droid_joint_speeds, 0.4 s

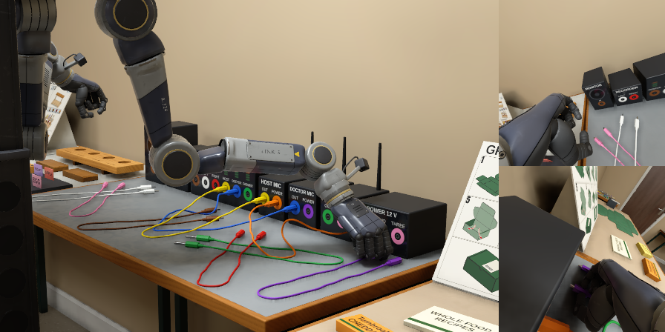R joints 20 21 6 62 -36 -61 83, 490 -484 -3, 22 -1 -98, -5 -100 0, 1, tips 18 35 105, 19 57 107, 6 43 72, -10 41 64, -21 39 58. L joints 92 7 -35 120 37 -90 -20, 356 419 213, 21 -13 -97, -92 -36 -15, 12, tips 17 -28 106, 17 -66 108, 6 -43 74, -10 -40 66, -21 -39 60. Torso joints 681. Base. Camera -682 -1476 504, 63 75 -20, 76 -64 0

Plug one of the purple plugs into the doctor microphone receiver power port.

[0.00, -0.01, 0.00, 0.06, 0.02, -0.04, -0.04, 1.00, 0.001, 0.012, -0.006, 0.003, -0.010, -0.006, 0.000, 0.000, -0.007, 0.000, 0.000, -0.007, 0.001, 0.001, -0.004, 0.00, 0.00, 0.00, 0.00, 0.00, 0.00, 0.00, 0.88, 0.000, 0.000, 0.000, 0.000, 0.000, 0.000, 0.000, 0.000, 0.000, 0.000, 0.000, 0.000, 0.000, 0.000, 0.000, 0.000, 0.000, 0.000, 0.000]
